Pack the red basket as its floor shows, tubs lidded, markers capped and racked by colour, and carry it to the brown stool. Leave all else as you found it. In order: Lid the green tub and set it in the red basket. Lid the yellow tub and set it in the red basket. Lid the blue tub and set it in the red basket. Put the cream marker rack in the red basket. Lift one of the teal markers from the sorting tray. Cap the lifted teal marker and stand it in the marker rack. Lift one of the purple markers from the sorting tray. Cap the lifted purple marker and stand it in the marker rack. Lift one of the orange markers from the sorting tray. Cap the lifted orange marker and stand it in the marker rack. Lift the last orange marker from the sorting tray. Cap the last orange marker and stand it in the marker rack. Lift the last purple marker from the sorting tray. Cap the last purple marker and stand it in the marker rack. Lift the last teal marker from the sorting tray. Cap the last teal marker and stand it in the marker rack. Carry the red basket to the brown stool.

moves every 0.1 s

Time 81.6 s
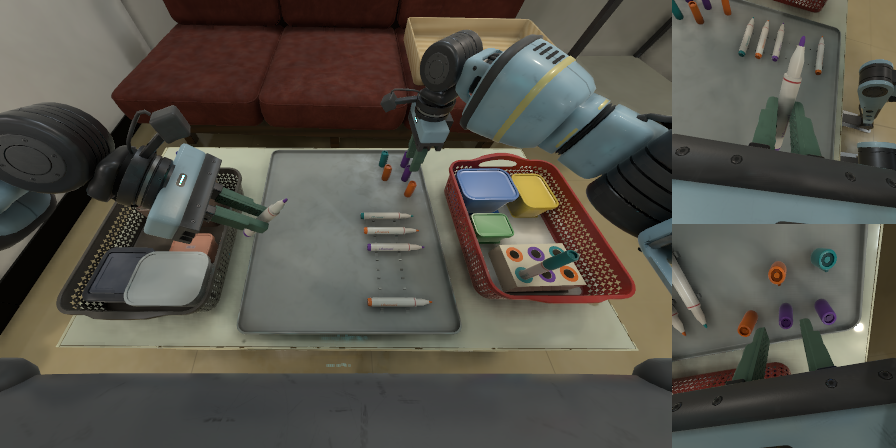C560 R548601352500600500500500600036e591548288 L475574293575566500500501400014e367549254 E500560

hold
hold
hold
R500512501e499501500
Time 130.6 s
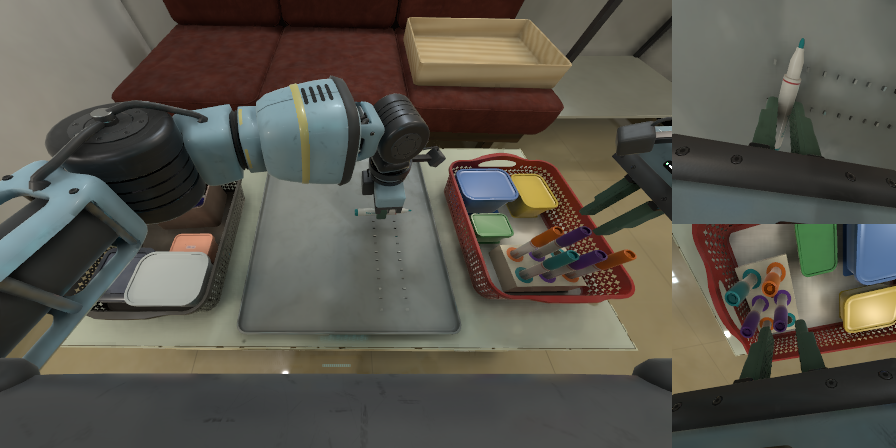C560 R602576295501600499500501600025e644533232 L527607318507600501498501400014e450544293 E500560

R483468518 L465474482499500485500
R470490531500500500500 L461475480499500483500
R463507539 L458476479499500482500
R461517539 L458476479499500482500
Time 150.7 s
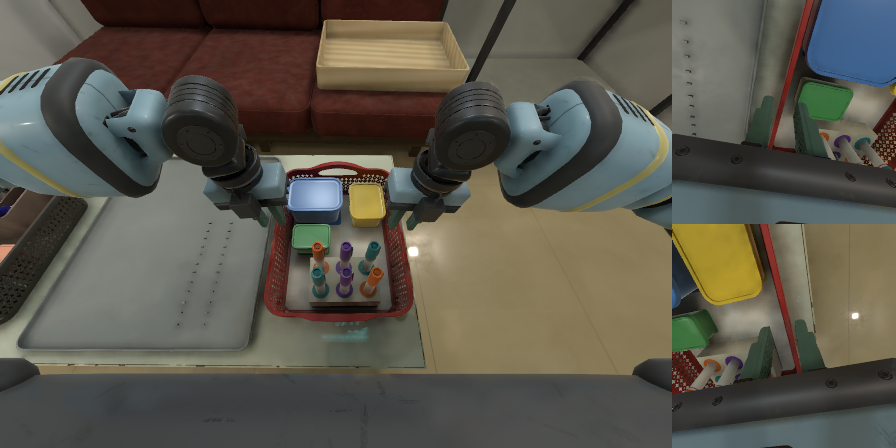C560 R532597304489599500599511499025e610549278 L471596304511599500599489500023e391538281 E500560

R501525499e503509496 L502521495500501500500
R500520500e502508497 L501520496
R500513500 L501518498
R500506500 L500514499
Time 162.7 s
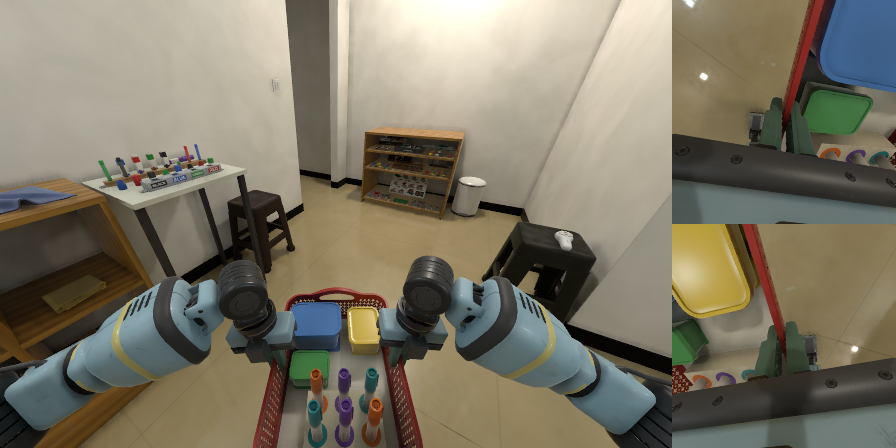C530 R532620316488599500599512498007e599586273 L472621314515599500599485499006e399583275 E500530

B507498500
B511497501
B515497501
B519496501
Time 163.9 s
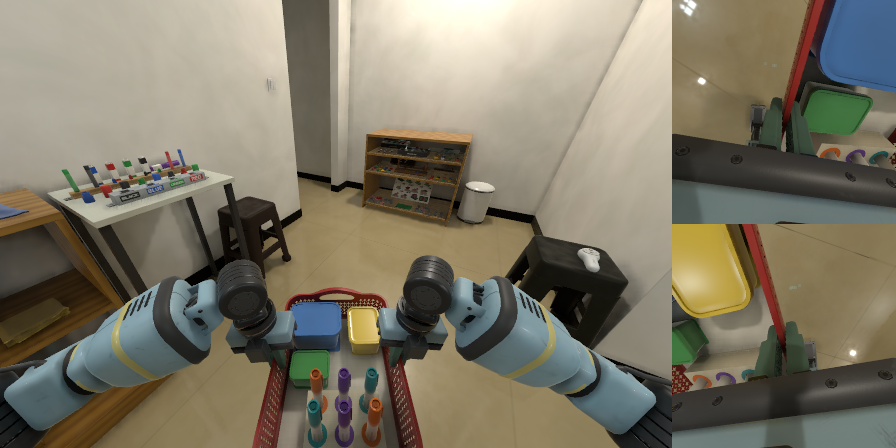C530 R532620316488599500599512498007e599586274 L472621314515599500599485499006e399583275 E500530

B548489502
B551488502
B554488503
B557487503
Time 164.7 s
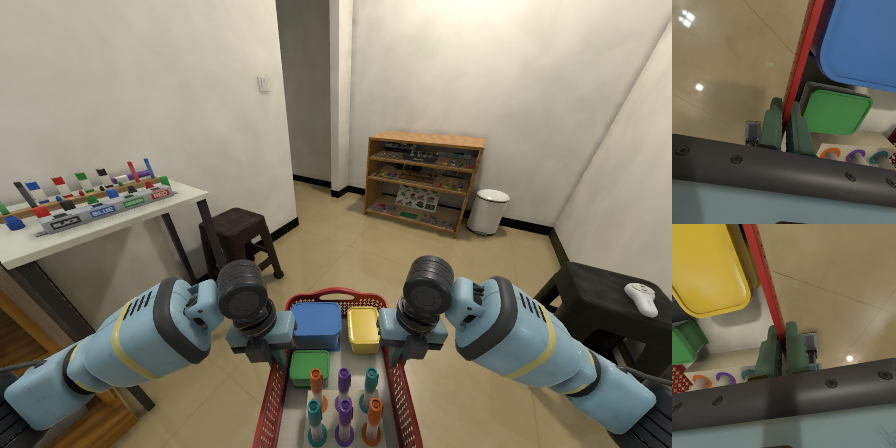C530 R532620316488599500599512498007e598586270 L472621314515599500599485499006e398583271 E500530

B566485503
B568484503
B570484503
B570484504
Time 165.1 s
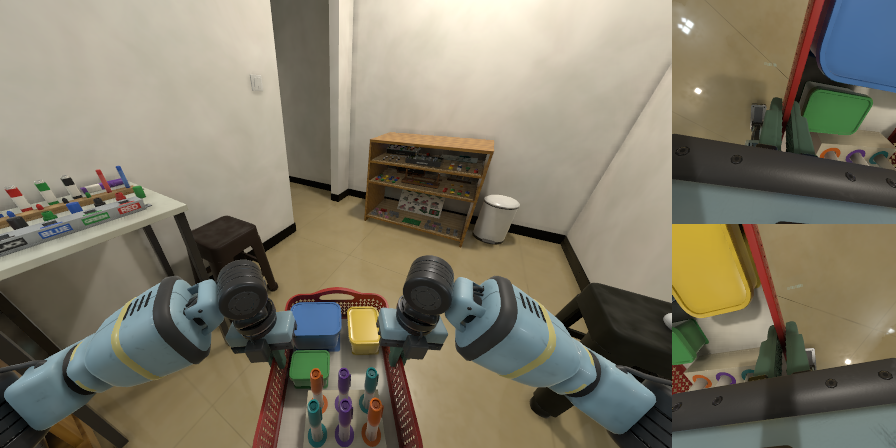C530 R532620316488599500599512498007e598586269 L472621314515599500599485499006e398582271 E500530

B571484504
B572484503
B573484503
B573484504
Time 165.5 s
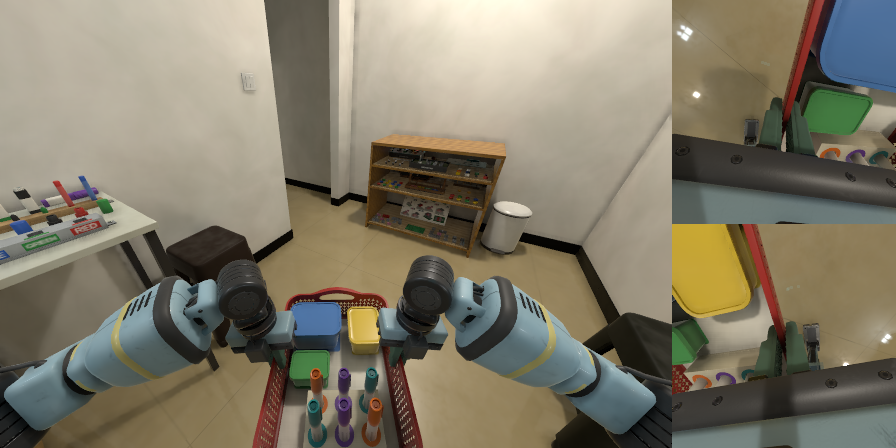C530 R532620316488599500599512498007e598586269 L472621314515599500599485499006e398582271 E500530

B573484504
B573483503
B572483503
B572484504
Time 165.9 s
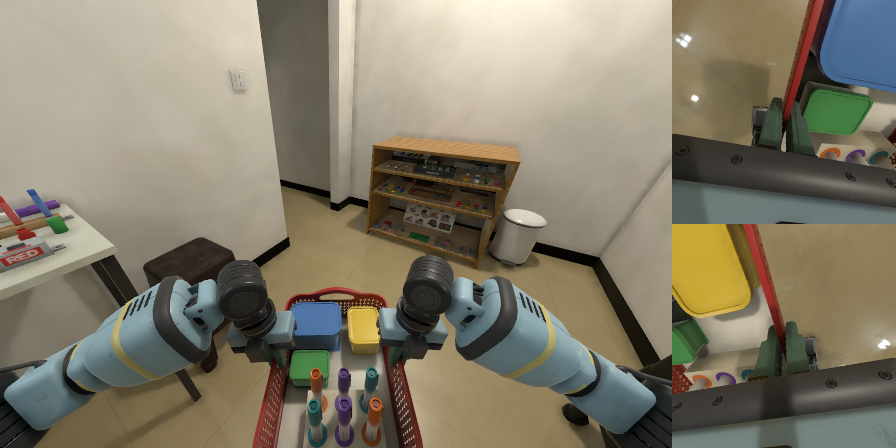C530 R532620316488599500599512498007e598586269 L472621314515599500599485499006e398582271 E500530

B572484504
B571484503
B570484503
B568485503
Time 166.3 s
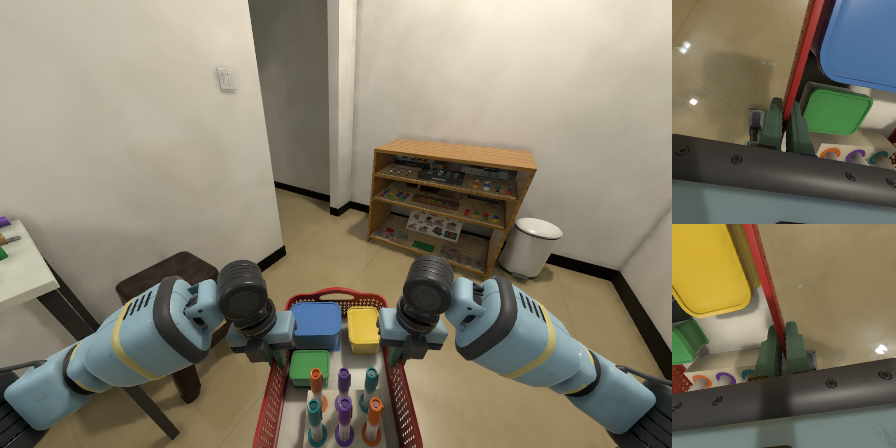C530 R532620316488599500599512498007e598586269 L472621314515599500599485499006e398583271 E500530

B567485504
B566485503
B564486503
B562486503
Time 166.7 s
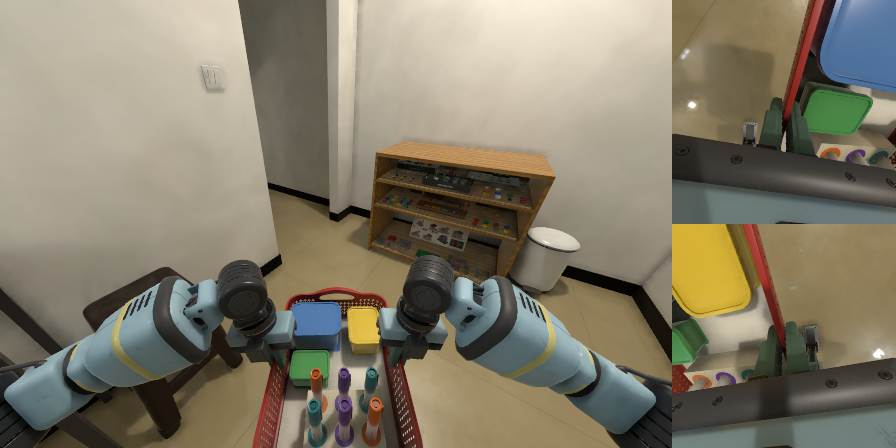C530 R532620316488599499599512498007e598586270 L472621314515599500599485499006e398582271 E500530

B559487503
B557487503
B555487503
B553488502
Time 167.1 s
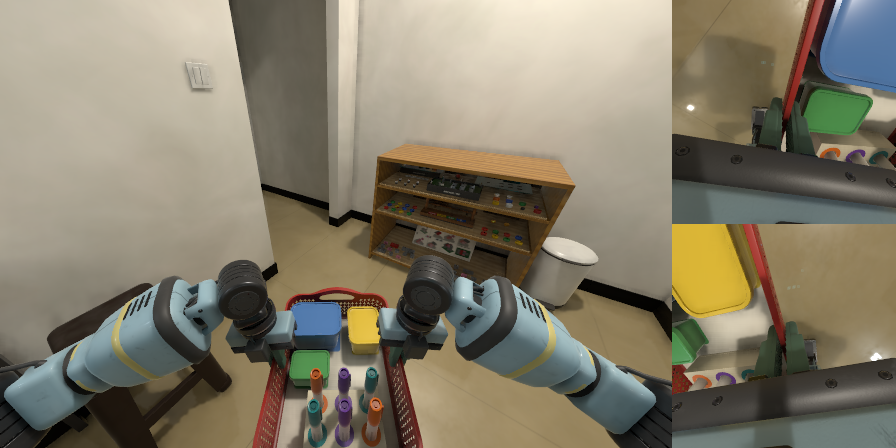C530 R532620316488599500599512498007e599586273 L472621314515599500599485499006e399582275 E500530

B550489502
B547490502
B543490502
B540491502
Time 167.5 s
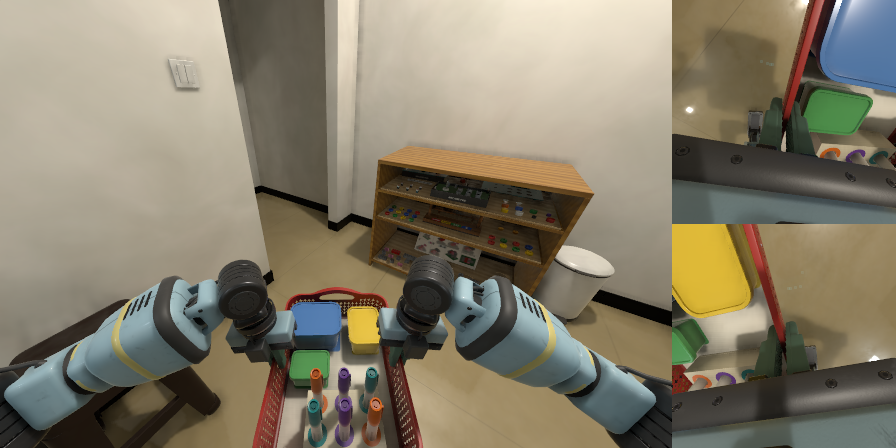C530 R532620316488599499599512498007e599586271 L472621314515599500599485499006e399582272 E500530

B538491502
B535492502
B531493502
B527494501
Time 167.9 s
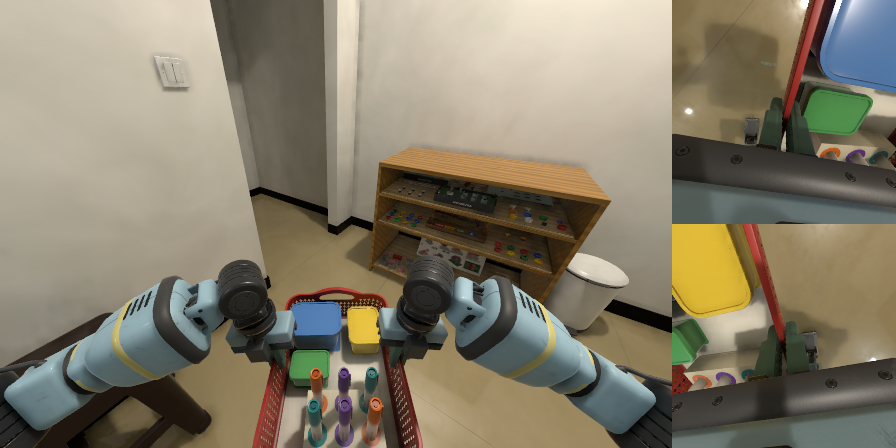C530 R532620316488599499599512498007e599586272 L472621314515599500599485499006e399582273 E500530

B523495501
B520495501
B517496501
B513497501
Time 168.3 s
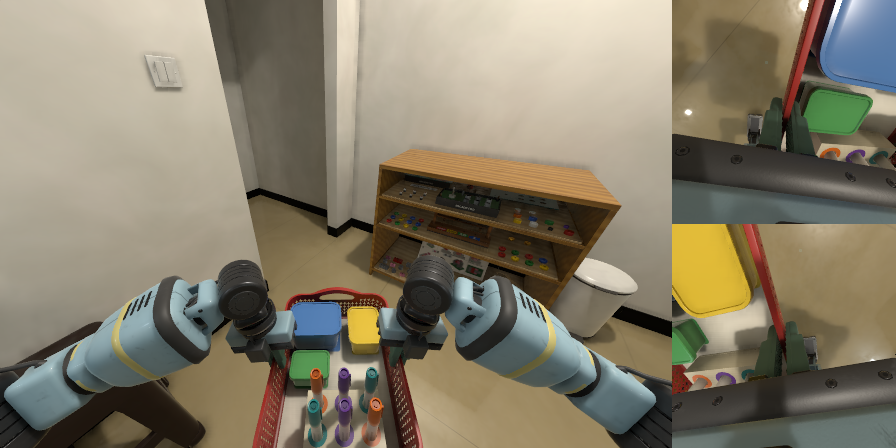C530 R532620316488599499599512498007e599586273 L472621314515599500599485499006e399582274 E500530

B509498500
B505499500
hold
hold
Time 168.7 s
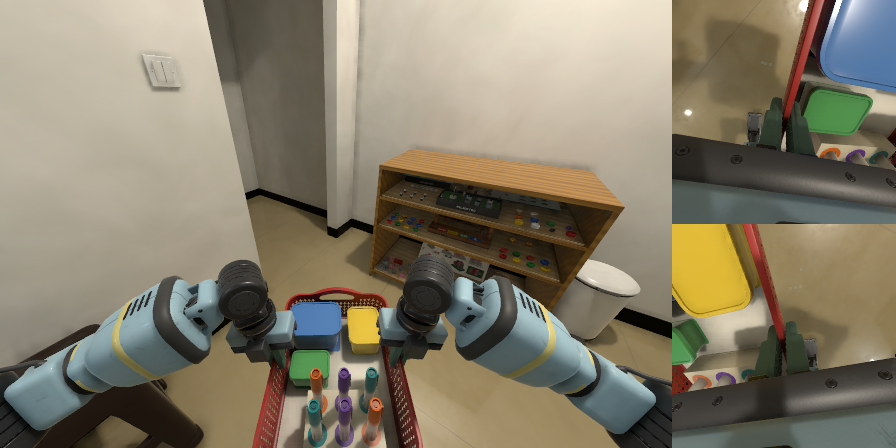C530 R532620316488599500599512498007e599586273 L472621314515599500599485499006e399582275 E500530

L500499500500500500500
R500499500 L500499500 B502499502
R500499500499501498500 B505497507
B509494514
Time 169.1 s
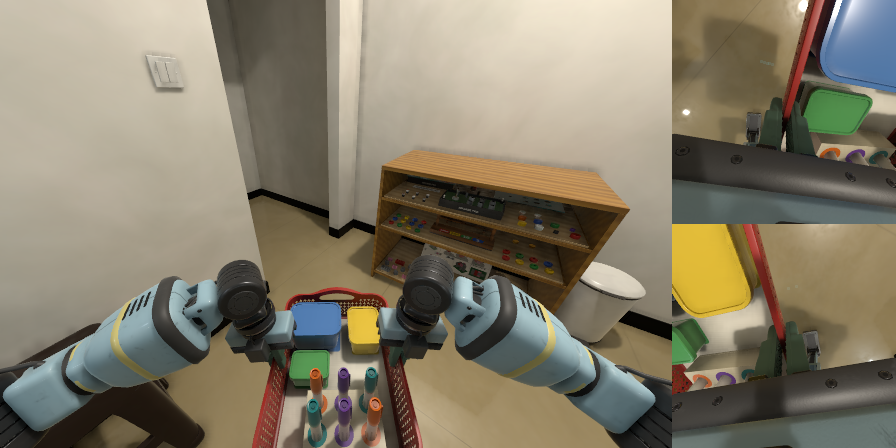C530 R532620316488599499599512498007e599586273 L472621314516599500599484499006e399583275 E500530

B513491520
B517489526
B521487533
B525484539
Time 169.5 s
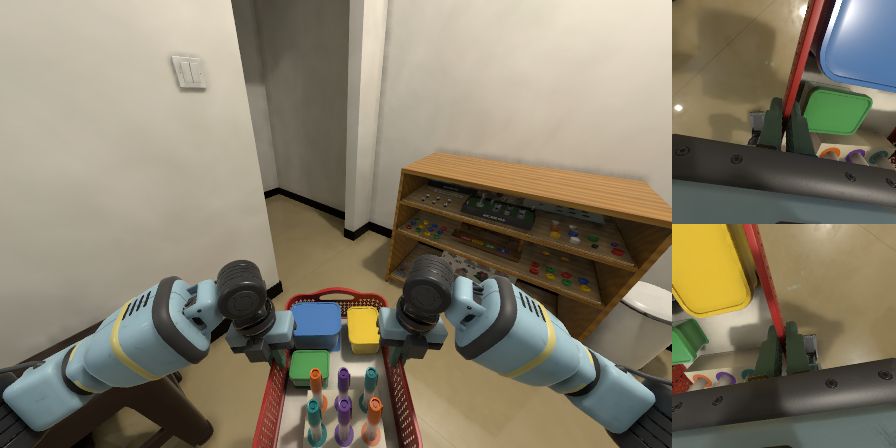C530 R532620316488599499599512498007e599586274 L472621314516599500599484499006e399583275 E500530

B528482545
B531480550
B535478554
B538477559
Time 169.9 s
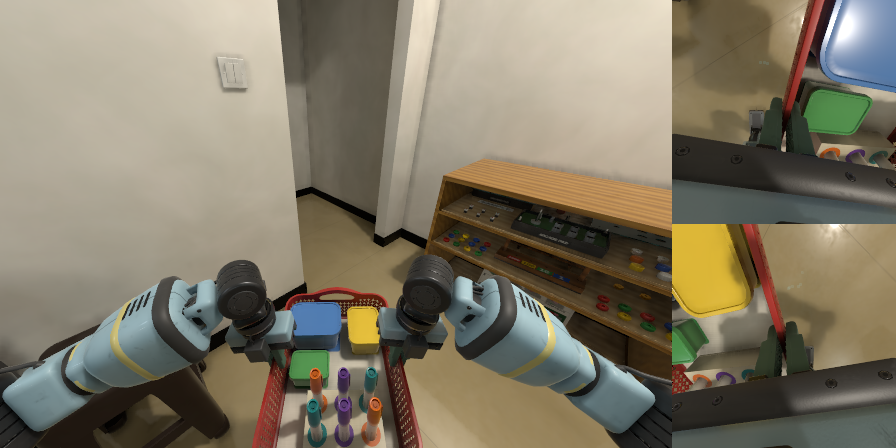C530 R532620316488599499599512498007e599586274 L472621314516599500599484499006e399583275 E500530

B541475564
B544474568
B547473572
B549471575
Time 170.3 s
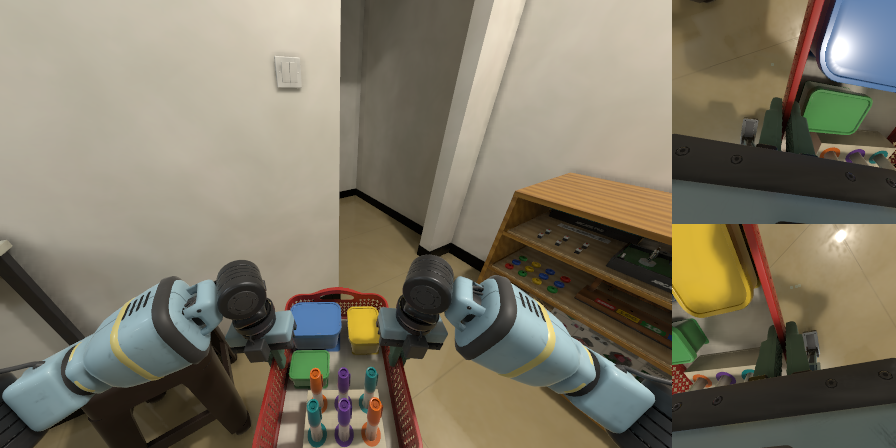C530 R532620316488599499599512498007e600586268 L472621314516599500599484499006e400583275 E500530

R500500500498501499500 B550470577
B551470579
R500500500 B553470581
B554469583
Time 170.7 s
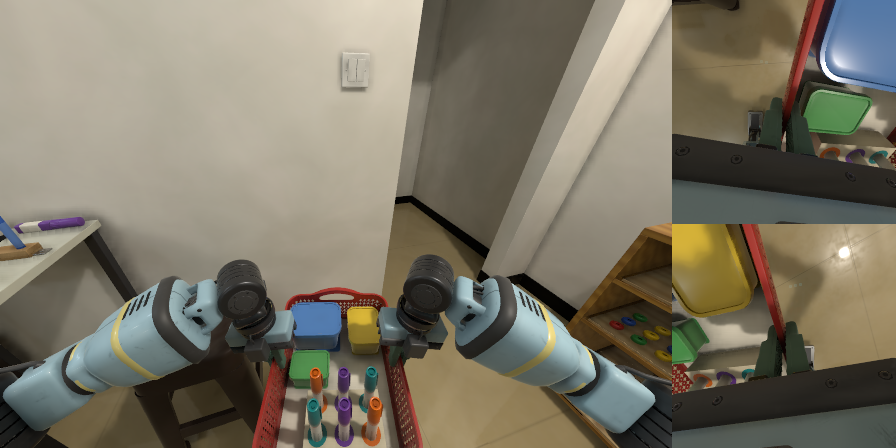C530 R532620316488599499599512498007e600586268 L472621314516599499599484499006e400583275 E500530

B554468583
B554468583
B554469583
B553469582
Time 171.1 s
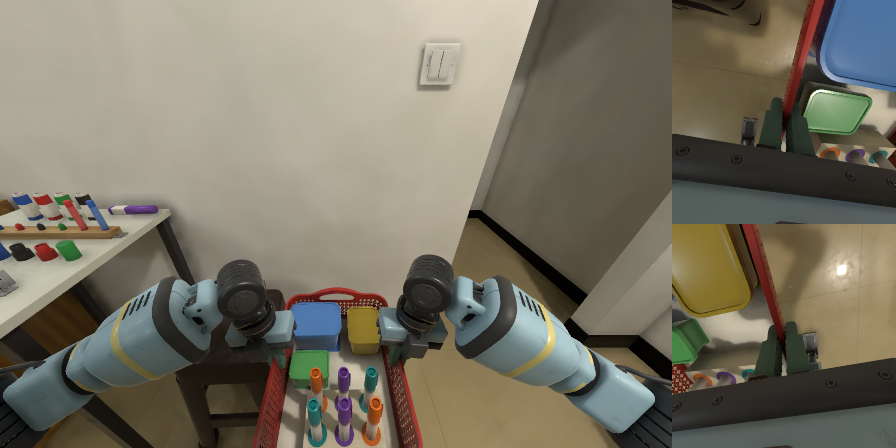C530 R532620316487599498599512498007e600586267 L472621314516599499599484499006e400583275 E500530

R500500500499501499500 B552470581
B551470579
B550471577
B548472574
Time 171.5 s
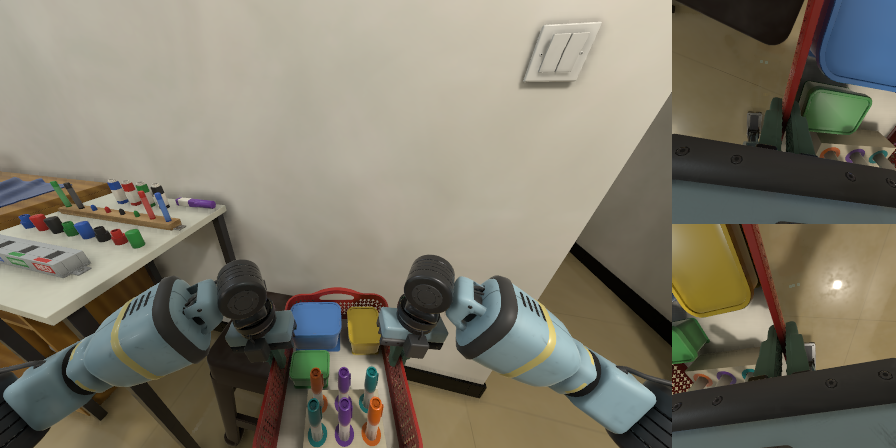C530 R532620316487599498599513498006e600586268 L472621314516599499599484499006e400583275 E500530

B546473571
B543474566
R500499499499501499500 B540475563
B537477558
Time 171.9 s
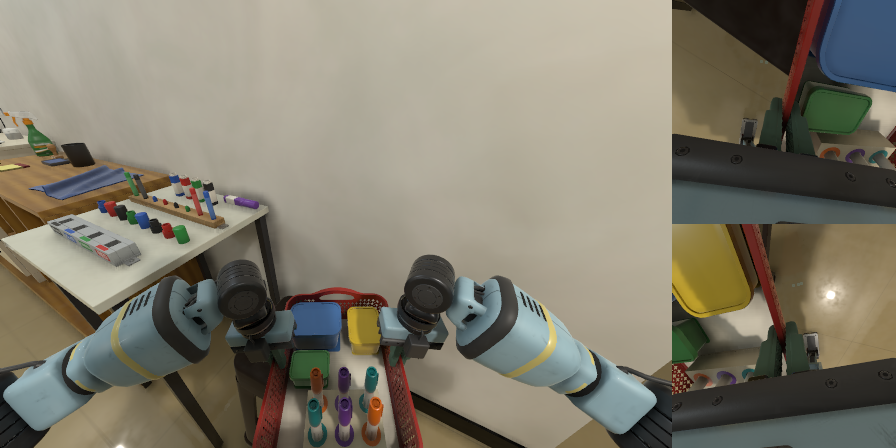C530 R532620316487599498599513498006e599586273 L472621314516599499599484499006e399583274 E500530

B534479553
B531481548
R500499500 B527483543
B523485538
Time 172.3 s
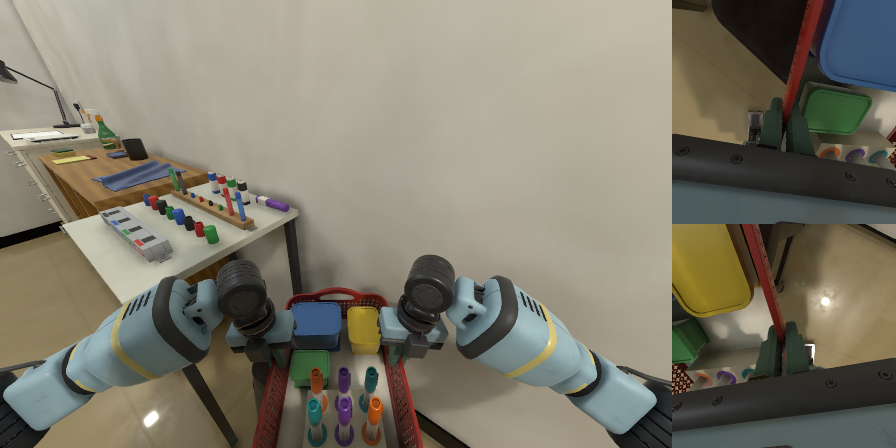C530 R532620316487599498599513498006e600586270 L472621314516599499599484499006e399583274 E500530

B520487531
B516489525
B511492519
B507495512
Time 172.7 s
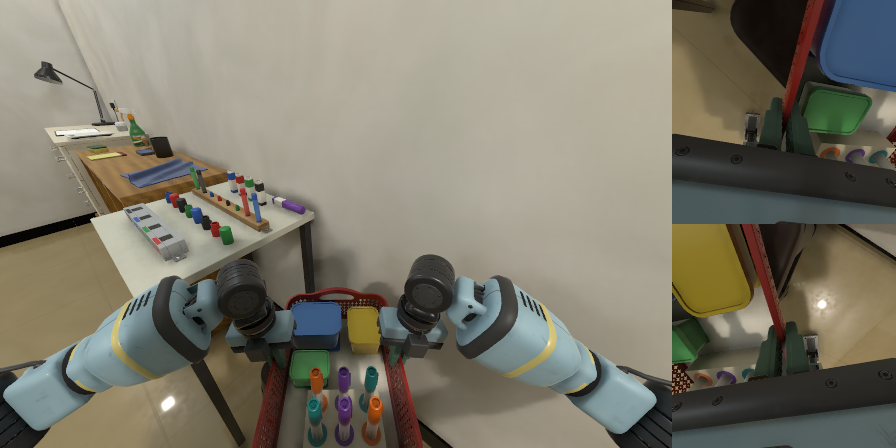C530 R532620316487599498599513498006e599586272 L472621314516599499599484499006e399583274 E500530

B504498505
hold
hold
hold
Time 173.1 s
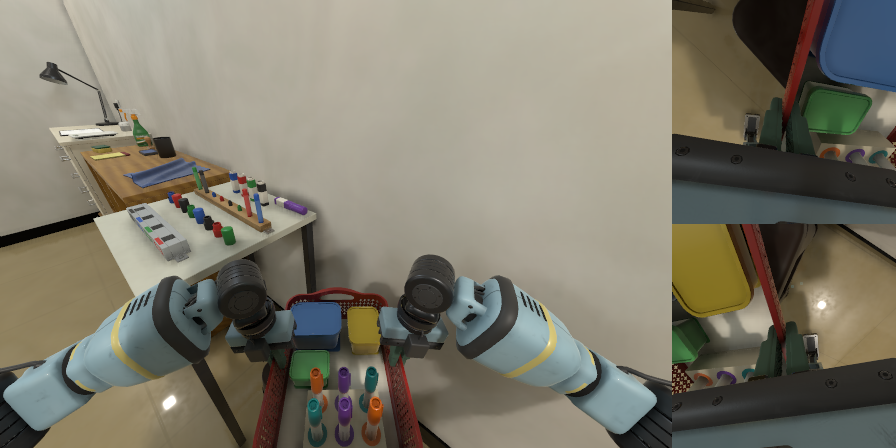C530 R532620316487599498599513498006e599586273 L472621314516599499599484499006e399583275 E500530

hold
hold
R497501501498506501500 L499501509500504500500
R494503501498510501500 L498504519500509500500
R493504501499512500500 L499505523500511500500
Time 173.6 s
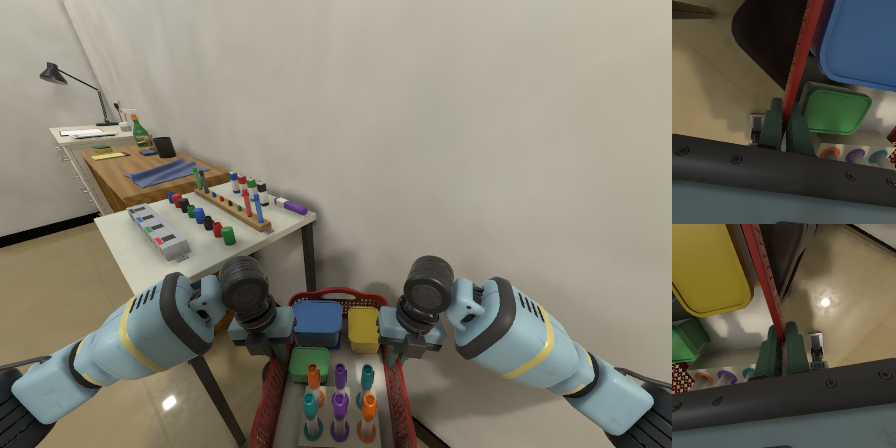C530 R531620316486599498599514493006e599587273 L472622317516599498599484494006e400582276 E500530

R492504501499512500500 L499505523501511500500
R492505501499512500500 L500506522501511501500
R492505500499512500500 L501507522501511501500
R492505500500513500500 L502509521501511501500
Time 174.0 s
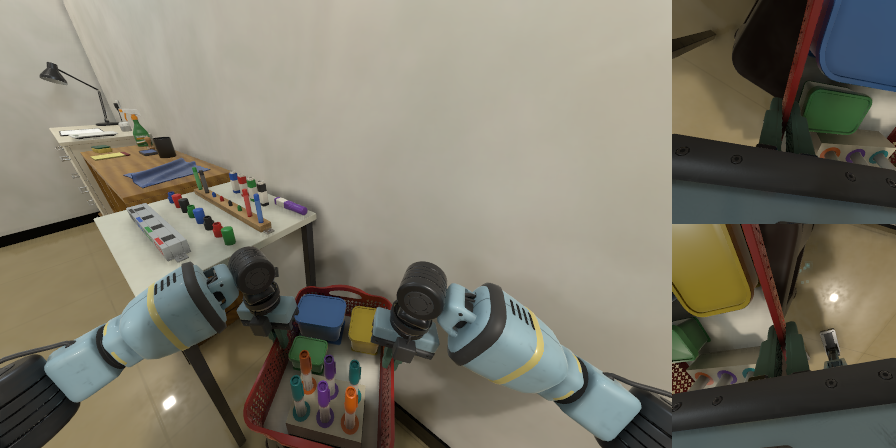C530 R528623316486599500596514475006e596589273 L471625328515599495596484476006e406580279 E500530

R491506500500513500500 L502510520501511501500
R490509499500512501500 L501512517501511501500
R489512498500512501500 L502513516501511501500
R489514497500512500500 L503515515501512501500
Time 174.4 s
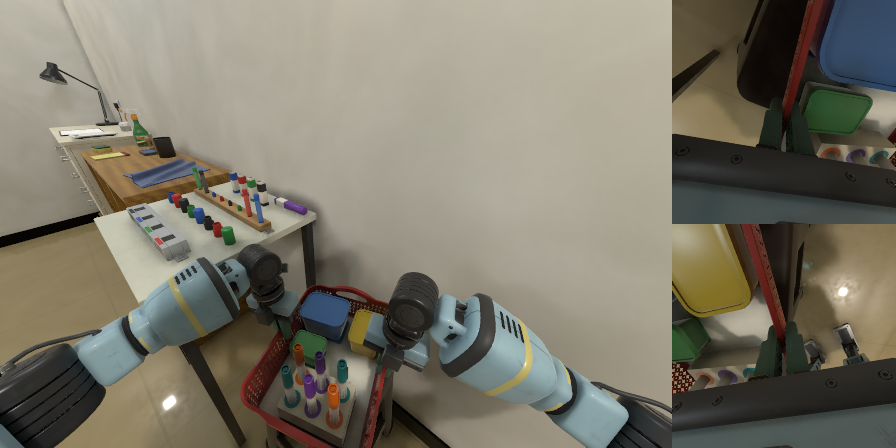C530 R526627315486599502591513461006e594593271 L470630336515599493591483462006e412580282 E500530

R490516495500513500500 L504516515501512501500
R491518494499513501500 L504517514500512501500
R492518494499512501500 L503517513500511501500
R494517494500511500500 L502516512501510501500
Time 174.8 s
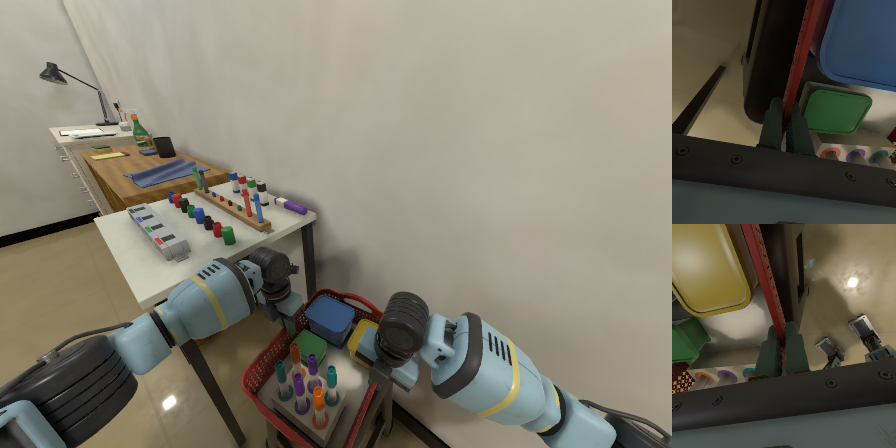C530 R522636313486599504582514445006e591598268 L472638343514599490582483446006e421579285 E500530

R496514494500511499500 L501513510501509501500
R499508496 L499507506501506501500
hold
R502500499499502500500
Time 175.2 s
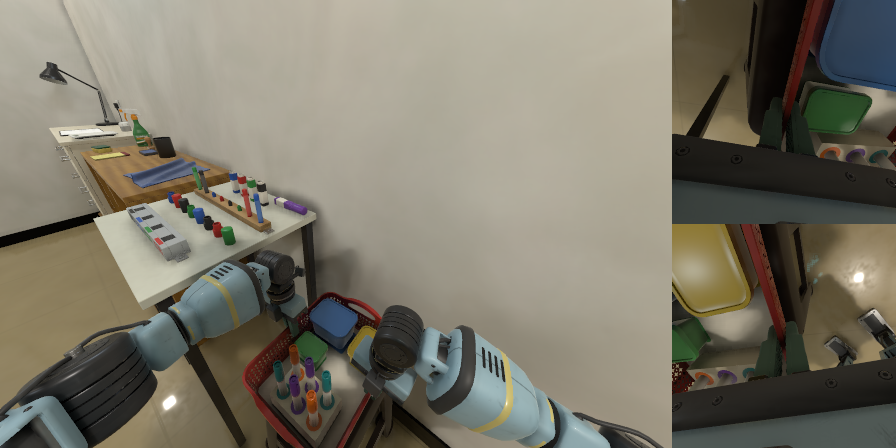C530 R520640311487599506577514438006e590601267 L473642346513599490578483439006e426579285 E500530

hold
L497500502
R503502500 L497502502
R502504500 L496504501
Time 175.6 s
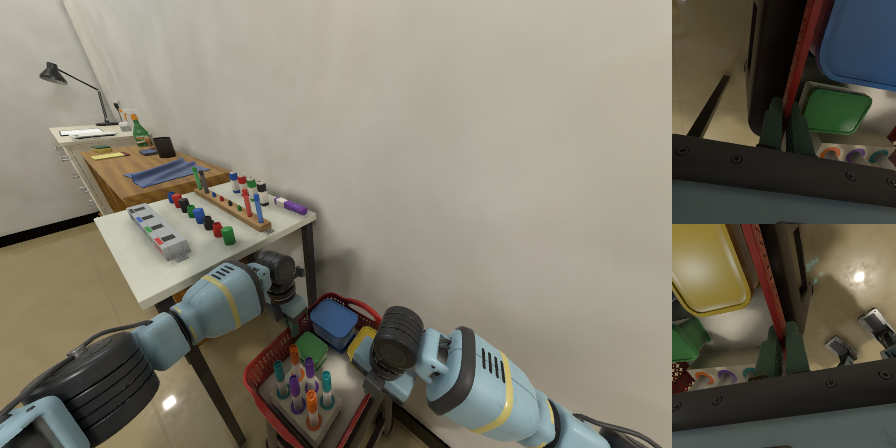C530 R520641311487599506577514438006e590601266 L473642346513599490577483439006e427579286 E500530

R502505499 L496505501
R502505499 L496505501
R502505499 L496505501
R502505499 L496505501
